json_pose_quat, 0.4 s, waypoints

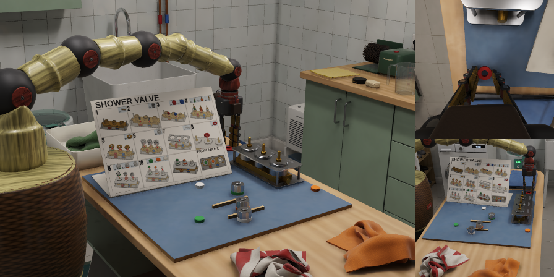R 823 300 34, 0 0 -100, -98 -18 0, 36. Base. Camera -146 -1507 755, 42 85 -32, 90 -44 1
{"arm": {"position": [0.823, 0.300, 0.034], "rotation": [0.001, -0.769, 0.639, -0.001], "gripper": 0.036}, "base": [0.000, 0.000, 0.000]}

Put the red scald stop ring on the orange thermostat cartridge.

{"arm": {"position": [0.822, 0.283, 0.112], "rotation": [0.000, -0.773, 0.634, -0.002], "gripper": 0.026}}
